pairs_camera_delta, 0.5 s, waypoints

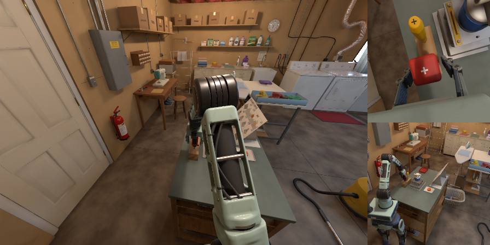R 77 136 865, 6 60 80, 98 11 -16, 78. Base. Camera 741, 0 -83 -56

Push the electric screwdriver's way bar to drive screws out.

position x=-14 y=+18 z=+15 rotation rx=+0.1 ry=-0.1 rz=+0.0 | base forward=+0 left=+0 turn_left=+0.0
